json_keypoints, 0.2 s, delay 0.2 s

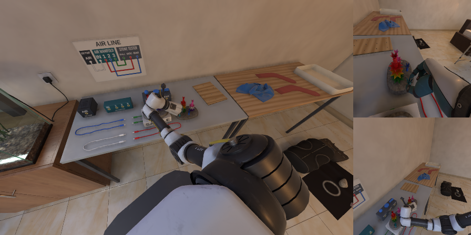R 478 -417 100, 29 -41 -87, -81 -59 0, 11, tips 16 29 124, 15 65 125, 6 44 74, -10 40 66, -21 39 59. Base. Head -40 51. Camera 55 -52 705, 48 -40 -78, -64 -77 0
{"arm": {"points": [442.4, -367.9, 204.2, 489.9, -407.6, 100.3, 465.2, -425.5, 100.3], "thumb": [15.5, 28.8, 124.1], "index": [15.3, 64.8, 125.4], "middle": [6.1, 43.8, 74.4], "ring": [-9.5, 40.0, 65.5], "little": [-20.9, 38.8, 59.1]}, "base": [0.0, 0.0, 0.000], "head": [-0.691, 0.884]}

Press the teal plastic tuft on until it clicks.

{"arm": {"points": [448.5, -369.4, 203.4, 495.3, -409.8, 99.4, 470.2, -427.3, 99.4], "thumb": [15.5, 28.6, 124.1], "index": [15.2, 64.6, 125.4], "middle": [6.0, 43.9, 74.6], "little": [-20.6, 38.5, 58.8]}, "base": [-0.1, 0.1, 0.000]}
